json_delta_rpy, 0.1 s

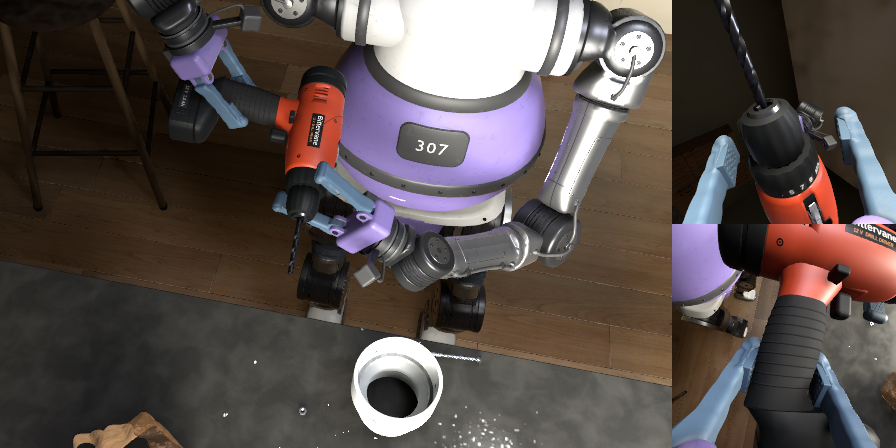R 302 -286 319, 2 48 -88, 100 -4 1, 41. L 420 -172 308, -3 -84 54, 6 53 84, 90. Camera 987 -73 1104, -55 -5 -83, -18 98 6

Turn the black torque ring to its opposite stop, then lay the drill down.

{"right": {"grip": 0.01}, "left": {"grip": 1.00}}
